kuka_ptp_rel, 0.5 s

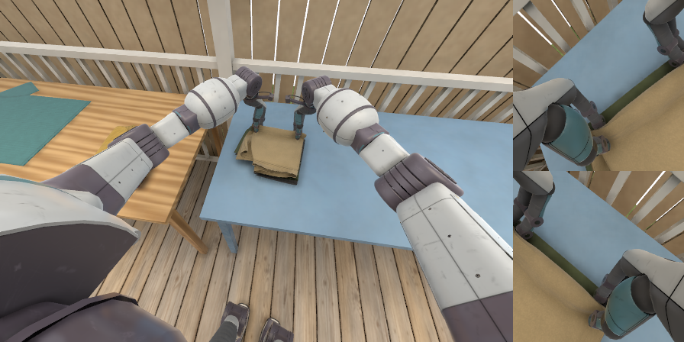R joints 76 4 -67 52 49 -73 27, 824 96 860, -34 -10 -93, 89 28 -36, 3, tips 22 42 153, 29 66 155, 7 66 154. L joints 61 35 -46 73 46 -79 25, 794 294 860, -35 -1 -94, -94 -2 35, 0, tips 26 -46 153, 33 -69 155, 5 -59 154. Torso joints 540. Base. Head 22 55. Camera 132 27 1507, 53 21 -82, 37 -93 0

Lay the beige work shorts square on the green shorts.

R: PTP_REL {A1 -1.78, A2 3.20, A3 -0.31, A4 6.96, A5 -4.37, A6 3.96, A7 4.05}
R: GRIP(41.9)
R: SET_thumb({thumb_x -3.2, thumb_y -43.5, thumb_z 11.3})
R: SET_index({index_x 1.4, index_y 39.5, index_z 7.4})
R: SET_middle({middle_x -0.5, middle_y 28.6, middle_z 4.6})
L: PTP_REL {A1 -2.66, A2 1.88, A3 0.84, A4 4.89, A5 -3.33, A6 4.84, A7 2.73}
L: GRIP(42.4)
L: SET_thumb({thumb_x -4.9, thumb_y 44.1, thumb_z 10.8})
L: SET_index({index_x -0.2, index_y -36.7, index_z 6.7})
L: SET_middle({middle_x -0.6, middle_y -31.9, middle_z 4.1})
